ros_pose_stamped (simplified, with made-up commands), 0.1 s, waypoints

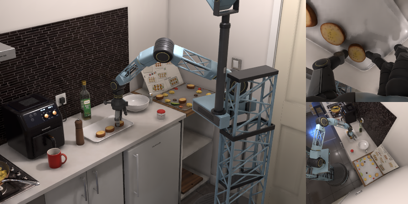R 542 583 48, 1 1 -100, 82 -57 0, 49, tips 0 -37 175, 30 110 168, 0 35 178, -30 112 167. Camera -1778 1578 1354, 80 -43 -42, -48 -88 0
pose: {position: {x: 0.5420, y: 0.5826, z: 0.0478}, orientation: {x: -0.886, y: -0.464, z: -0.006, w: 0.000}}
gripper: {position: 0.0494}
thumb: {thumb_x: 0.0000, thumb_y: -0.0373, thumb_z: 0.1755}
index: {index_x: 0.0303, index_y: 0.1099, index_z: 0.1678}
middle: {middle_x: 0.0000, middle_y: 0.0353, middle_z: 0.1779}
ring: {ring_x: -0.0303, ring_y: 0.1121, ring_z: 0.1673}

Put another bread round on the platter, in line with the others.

pose: {position: {x: 0.5421, y: 0.5826, z: 0.0438}, orientation: {x: -0.886, y: -0.464, z: -0.006, w: 0.000}}
gripper: {position: 0.0353}
thumb: {thumb_x: 0.0000, thumb_y: -0.0343, thumb_z: 0.1749}
index: {index_x: 0.0303, index_y: 0.1100, index_z: 0.1677}
middle: {middle_x: 0.0000, middle_y: 0.0309, middle_z: 0.1771}
ring: {ring_x: -0.0303, ring_y: 0.1165, ring_z: 0.1638}
